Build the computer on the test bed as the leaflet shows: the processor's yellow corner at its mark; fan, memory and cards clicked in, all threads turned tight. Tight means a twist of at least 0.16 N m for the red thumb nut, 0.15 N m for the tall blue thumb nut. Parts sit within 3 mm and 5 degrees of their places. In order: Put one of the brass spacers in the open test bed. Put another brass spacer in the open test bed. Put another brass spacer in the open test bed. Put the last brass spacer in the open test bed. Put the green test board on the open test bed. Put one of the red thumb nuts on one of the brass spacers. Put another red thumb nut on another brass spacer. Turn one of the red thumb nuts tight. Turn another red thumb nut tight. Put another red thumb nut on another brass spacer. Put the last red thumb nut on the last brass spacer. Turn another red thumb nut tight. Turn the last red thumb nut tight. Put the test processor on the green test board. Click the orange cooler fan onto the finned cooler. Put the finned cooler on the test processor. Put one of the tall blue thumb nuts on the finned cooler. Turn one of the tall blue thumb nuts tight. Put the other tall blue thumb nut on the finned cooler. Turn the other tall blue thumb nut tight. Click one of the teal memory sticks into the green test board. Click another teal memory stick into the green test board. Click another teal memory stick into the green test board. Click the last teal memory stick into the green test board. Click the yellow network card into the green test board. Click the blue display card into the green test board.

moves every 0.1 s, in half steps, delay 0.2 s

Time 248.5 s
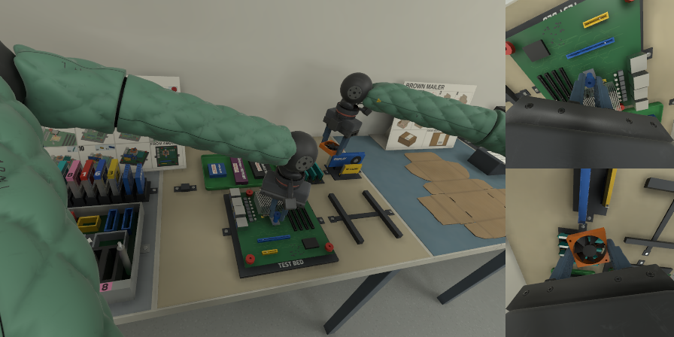C539 R585614426500600500556500417059e694560362 L533628356500600499409500542017e420534316

R499496497 L501496498501616498500e503510504
L501496498500614500500
L501496498501618498500e504512505
L501496498501616498500
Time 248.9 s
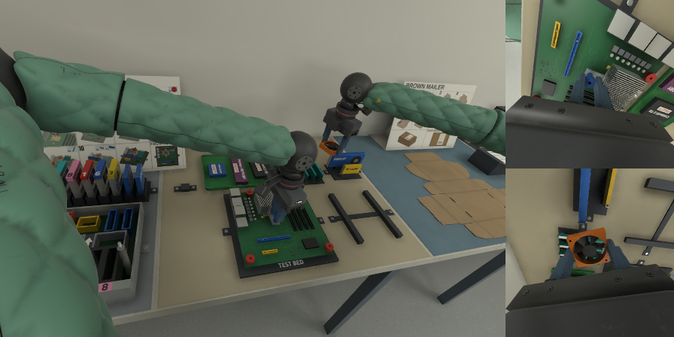C539 R585614426500600500556500417059e694560362 L533628356500600499467501595017e420535316

L501496498501616498500e498516504
L501496498501616498500
L501496498501616498500e503510504
L499496497501614498500
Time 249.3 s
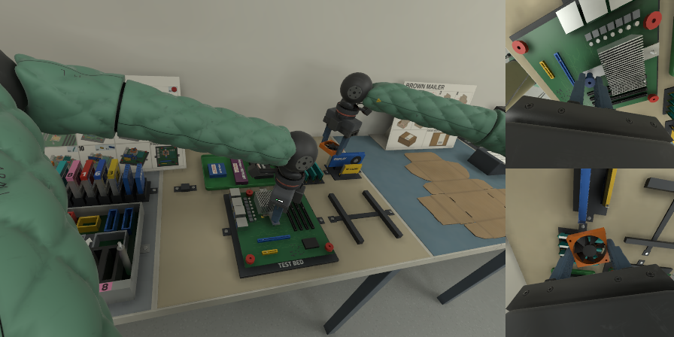C539 R585614426500600500556500417059e694560362 L533628356500600500547500588017e420537316

L499496497501616498500e499514502
L499496497501614498500
L499496497501614498500e501512503
L499496497500612500500
